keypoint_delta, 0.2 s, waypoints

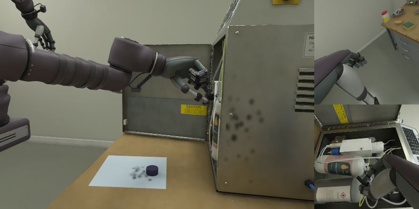R 139 85 606, 72 61 -33, 60 -31 74, 0, tips 17 31 139, 15 51 141, 7 36 70, -9 34 62, -23 33 56. L -537 -61 1090, 0 100 0, -16 0 -99, 114, tips 15 24 137, 21 -109 141, 4 -109 141, -13 -110 136, -28 -111 118. Camera 309, 0 17 99, 100 -2 0

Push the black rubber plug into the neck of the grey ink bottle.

R496480495511479488510482490t498507498i501493497m500501498r500501498l500501499 L500500500500500500500500500
